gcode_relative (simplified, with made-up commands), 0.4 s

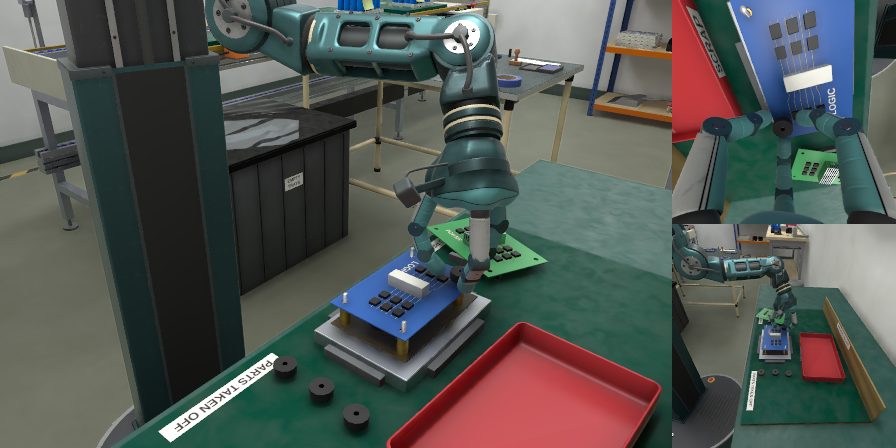R 455 181 86, -1 0 -100, -87 49 1, 34, tips 0 -26 152, 22 13 152, -22 13 152. Base. Camera 842 -242 428, -75 49 -46, 55 84 0

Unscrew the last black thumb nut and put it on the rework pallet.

G91 G1 X0.9 Y0.5 Z0.0 A0.1 B-0.2 C-47.9 S35.5
